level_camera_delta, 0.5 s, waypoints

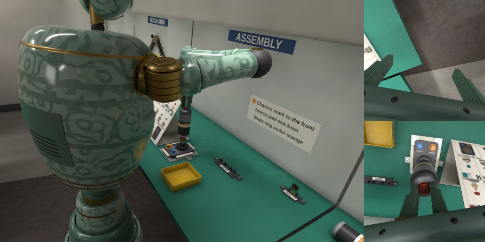R 46 381 939, 0 100 0, -76 0 64, 21. L -415 442 1221, 0 100 0, -100 -1 9, 110. Base. Camera 623, 3 44 90, 100 -8 0

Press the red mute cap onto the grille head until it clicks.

R500501501500500500489 L501500501 B500500500
